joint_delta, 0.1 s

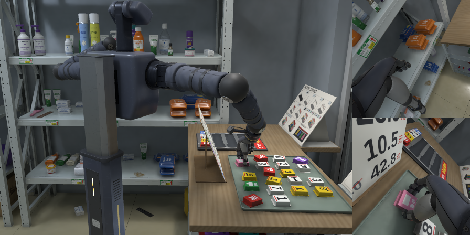R joints 86 109 -124 111 118 -30 -67, 301 -453 28, 0 0 -100, 76 65 0, 41, tips 15 17 125, 24 73 126, 6 73 126, -10 40 66, -21 39 60. L joints 24 81 8 139 81 -94 47, 384 325 329, 0 0 -100, -100 0 0, 96, tips 15 12 123, 21 -106 124, 4 -106 125, -12 -107 122, -28 -104 102. Torso joints 731. Base. Camera -928 -967 571, 79 56 -26, 58 -81 0

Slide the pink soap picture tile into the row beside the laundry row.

R494511541511489463516483t502523494i498492498m500490496r500500497l501500497 L498499502500500499499500 B500500500
